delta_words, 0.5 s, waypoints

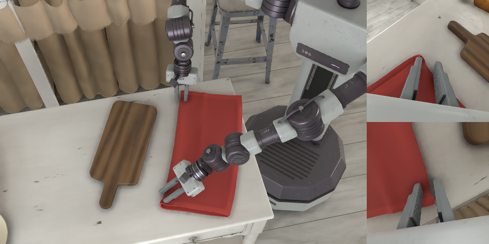R -23 1389 957, -5 95 -30, -99 0 15, 24. L -85 1382 560, -78 50 -38, -46 -3 89, 24. Camera 2175, -1 85 52, 100 1 0

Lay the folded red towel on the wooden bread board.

R left 2 up 49 near 25 tipnear 1 open 3 L right 45 up 65 ccw 1 tipright 1 open 1
